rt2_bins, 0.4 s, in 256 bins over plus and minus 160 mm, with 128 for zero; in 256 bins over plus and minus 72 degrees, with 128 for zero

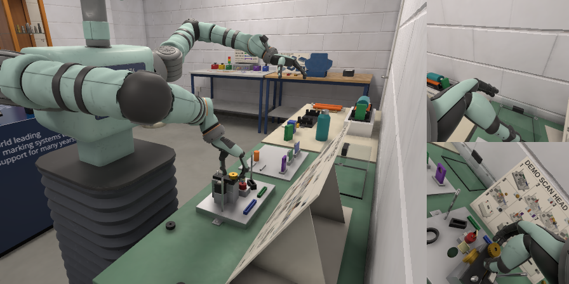R 368 116 108, -2 0 -100, 99 10 -2, 36, tips 13 15 105, 20 63 105, 6 64 105. L 408 513 340, 49 -59 -64, -77 -64 0, 81, tips 13 9 104, 18 -86 105, 4 -88 105. Base. Camera 682 -500 469, -49 80 -36, 86 52 -2

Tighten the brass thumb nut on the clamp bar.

0 128 126 128 128 128 208 141 128 128 128 128 128 128 128 128 128 128 128 128 128 128 128 0 128 128 128 128 128 128 128 128 128 128 128 128
